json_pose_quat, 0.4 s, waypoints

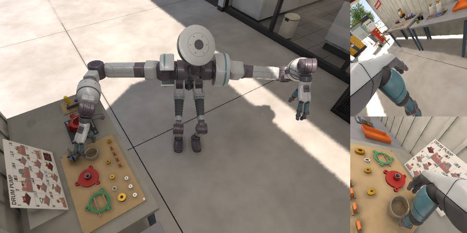R 640 -671 93, 3 -1 -100, 91 -41 3, 88, tips 22 4 153, 34 112 155, 9 112 154. L 508 569 259, 0 0 -100, -100 0 0, 119, tips 21 14 152, 30 -130 154, 6 -130 154. Base. Camera 1401 -158 1230, -66 1 -75, 2 100 0
{"right": {"position": [0.640, -0.671, 0.093], "rotation": [0.013, 0.838, 0.545, 0.009], "gripper": 0.088, "thumb": [0.022, 0.004, 0.153], "index": [0.034, 0.112, 0.155], "middle": [0.009, 0.112, 0.154]}, "left": {"position": [0.508, 0.569, 0.259], "rotation": [0.000, -0.707, 0.707, 0.000], "gripper": 0.119, "thumb": [0.021, 0.014, 0.152], "index": [0.030, -0.130, 0.154], "middle": [0.006, -0.130, 0.154]}, "base": [0.000, 0.000, 0.000]}

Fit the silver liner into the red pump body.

{"right": {"position": [0.645, -0.663, 0.041], "index": [0.034, 0.111, 0.155], "middle": [0.009, 0.111, 0.154]}, "left": {"position": [0.508, 0.568, 0.259]}}
